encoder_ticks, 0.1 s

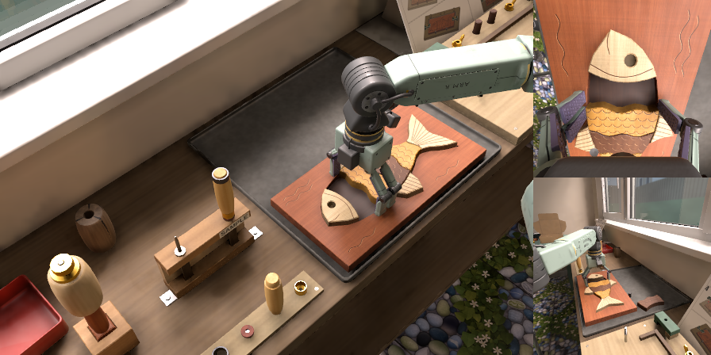R joints 42 95 -84 125 -82 92 148, 589 141 33, 0 0 -100, 90 44 0, 107. Torso joints 548. Base. Camera -25 446 876, 63 -14 -76, -29 -95 -7
2525,3129,1093,3473,1112,3093,3727,107,548,0,0,2048

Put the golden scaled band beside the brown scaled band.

2525,3129,1093,3473,1112,3093,3727,118,548,0,0,2048
